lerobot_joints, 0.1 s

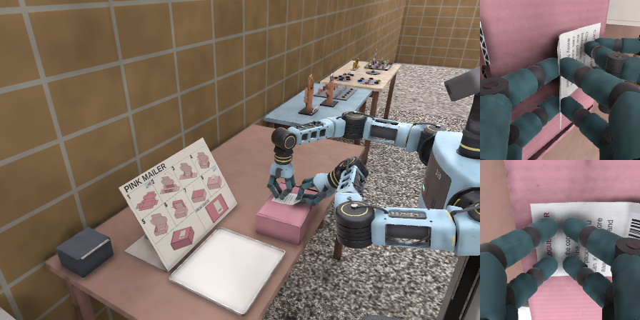R joints 91 26 -90 71 90 -91 -123, 568 -140 95, 1 0 -100, -98 21 0, 3, tips 19 -9 131, 19 10 131, -19 10 131, -19 -10 131. L joints 80 2 -92 100 31 -87 -92, 489 -121 105, 74 -15 -66, 64 -14 75, 0, tips 19 5 131, 19 -6 131, -19 -5 131, -19 6 130. Torso joints 600. Base. Camera 449 935 789, 22 -86 -46, -97 -24 -2
{"right_j1.pos": 90.7, "right_j2.pos": 26.4, "right_j3.pos": -89.5, "right_j4.pos": 70.8, "right_j5.pos": 90.2, "right_j6.pos": -90.6, "right_j7.pos": -123.3, "right_grip.pos": 3, "right_thumb_x.pos": 18.7, "right_thumb_y.pos": -9.4, "right_thumb_z.pos": 130.9, "right_index_x.pos": 18.6, "right_index_y.pos": 9.8, "right_index_z.pos": 131.3, "right_middle_x.pos": -18.6, "right_middle_y.pos": 10.0, "right_middle_z.pos": 131.5, "right_ring_x.pos": -18.6, "right_ring_y.pos": -9.9, "right_ring_z.pos": 131.1, "left_j1.pos": 80.5, "left_j2.pos": 2.0, "left_j3.pos": -92.4, "left_j4.pos": 99.9, "left_j5.pos": 31.3, "left_j6.pos": -86.8, "left_j7.pos": -91.7, "left_grip.pos": 0, "left_thumb_x.pos": 19.0, "left_thumb_y.pos": 5.3, "left_thumb_z.pos": 130.8, "left_index_x.pos": 18.6, "left_index_y.pos": -5.9, "left_index_z.pos": 130.5, "left_middle_x.pos": -18.6, "left_middle_y.pos": -5.3, "left_middle_z.pos": 130.9, "left_ring_x.pos": -18.6, "left_ring_y.pos": 6.4, "left_ring_z.pos": 130.2, "t1.pos": 599.8, "forward.pos": 0.0, "left.pos": 0.0, "turn_left.pos": 0.0}

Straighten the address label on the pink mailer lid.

{"right_j1.pos": 90.3, "right_j2.pos": 26.2, "right_j3.pos": -89.7, "right_j4.pos": 70.4, "right_j5.pos": 90.2, "right_j6.pos": -90.4, "right_j7.pos": -123.6, "right_grip.pos": 3, "right_thumb_x.pos": 18.7, "right_thumb_y.pos": -10.5, "right_thumb_z.pos": 131.3, "right_index_x.pos": 18.6, "right_index_y.pos": 10.5, "right_index_z.pos": 131.4, "right_middle_x.pos": -18.6, "right_middle_y.pos": 10.0, "right_middle_z.pos": 130.6, "right_ring_x.pos": -18.6, "right_ring_y.pos": -10.4, "right_ring_z.pos": 131.4, "left_j1.pos": 80.5, "left_j2.pos": 2.1, "left_j3.pos": -92.0, "left_j4.pos": 99.7, "left_j5.pos": 31.9, "left_j6.pos": -86.5, "left_j7.pos": -92.0, "left_grip.pos": 0, "left_thumb_x.pos": 19.0, "left_thumb_y.pos": 8.3, "left_thumb_z.pos": 130.8, "left_index_x.pos": 18.6, "left_index_y.pos": -8.9, "left_index_z.pos": 130.5, "left_middle_x.pos": -18.6, "left_middle_y.pos": -8.3, "left_middle_z.pos": 130.9, "left_ring_x.pos": -18.6, "left_ring_y.pos": 9.4, "left_ring_z.pos": 130.2, "t1.pos": 599.4, "forward.pos": 0.2, "left.pos": 0.1, "turn_left.pos": 0.0}
